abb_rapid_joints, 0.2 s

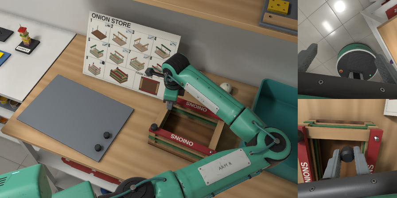R joints 67 94 -59 116 -85 96 -32, 417 -527 158, 0 1 -100, 81 -58 -1, 25. L joints 101 42 -90 88 98 -98 46, 646 251 211, 0 0 -100, 0 -100 0, 110. Torso joints 613. Base. Camera -114 -180 1060, 52 -25 -81, -40 -91 2
T_ROB_R: MoveAbsJ [67.0,93.6,-59.3,115.6,-85.1,96.1,-31.6], vmax, fine, tool0;
T_ROB_R: g_MoveTo 24.6;
T_ROB_L: MoveAbsJ [100.5,42.1,-89.7,88.0,97.5,-97.6,46.4], vmax, fine, tool0;
T_ROB_L: g_MoveTo 110.0;
Set_torso [613.3];
Set_base [0.0,0.0,0.0];

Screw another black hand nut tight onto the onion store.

T_ROB_R: MoveAbsJ [72.1,99.0,-65.3,113.4,-84.4,95.3,-62.0], vmax, fine, tool0;
T_ROB_R: g_MoveTo 0.1;
T_ROB_L: MoveAbsJ [100.5,42.1,-89.7,88.0,97.5,-97.5,46.4], vmax, fine, tool0;
